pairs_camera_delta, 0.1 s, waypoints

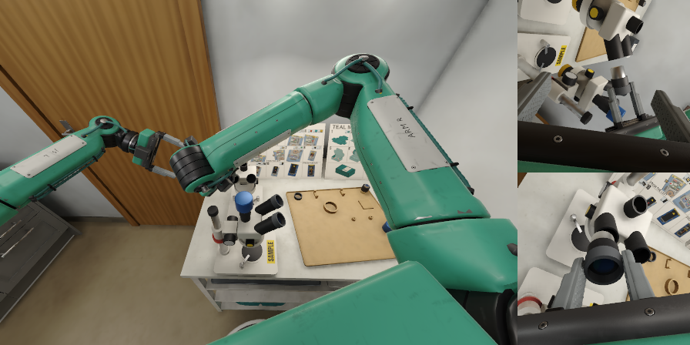R -96 20 540, 13 13 98, 72 -69 -1, 39. L -269 -38 577, 86 39 32, 50 -78 -38, 110. Base. Camera 691, 0 -73 -68

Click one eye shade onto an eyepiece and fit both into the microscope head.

R: position x=+0 y=+0 z=+0 rotation rx=+0.0 ry=+0.0 rz=+0.0 grip=-12 | L: position x=+0 y=+0 z=+1 rotation rx=+0.0 ry=-0.1 rz=+0.1 | base forward=+0 left=+0 turn_left=+0.0
